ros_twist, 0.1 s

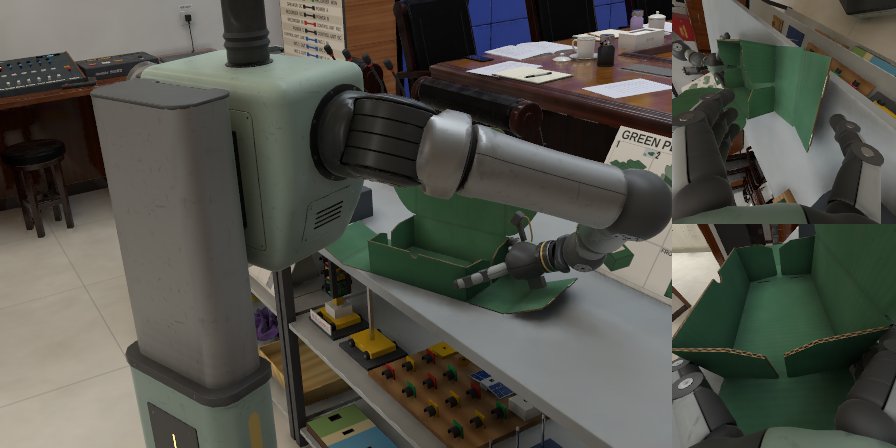R 540 -90 37, -1 92 -39, 100 -1 -4, 126, tips 0 -100 127, 23 100 130, 0 90 136, -23 87 138. L 529 284 86, -1 -81 -58, 0 58 -81, 109, tips 0 65 145, 23 -62 147, 0 -62 147, -23 -62 147. Base. Camera -688 -826 738, 68 62 -38, 65 -75 -7

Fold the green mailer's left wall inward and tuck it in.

right_twist: {linear: {x: 0.003, y: 0.003, z: -0.001}, angular: {x: 0.00, y: 0.00, z: 0.00}}
right_gripper: {position: 0.126}
right_thumb: {thumb_x: 0.000, thumb_y: 0.000, thumb_z: 0.000}
right_index: {index_x: 0.000, index_y: 0.000, index_z: 0.000}
right_middle: {middle_x: 0.000, middle_y: 0.000, middle_z: 0.000}
right_ring: {ring_x: 0.000, ring_y: 0.000, ring_z: 0.000}
left_twist: {linear: {x: -0.002, y: 0.009, z: -0.011}, angular: {x: -0.08, y: -0.03, z: -0.01}}
left_gripper: {position: 0.110}
left_thumb: {thumb_x: 0.000, thumb_y: 0.000, thumb_z: 0.000}
left_index: {index_x: 0.000, index_y: 0.000, index_z: 0.000}
left_middle: {middle_x: 0.000, middle_y: -0.012, middle_z: 0.005}
left_ring: {ring_x: 0.000, ring_y: -0.007, ring_z: -0.010}
cmd_vel: {linear: {x: 0.000, y: 0.000}, angular: {z: 0.00}}
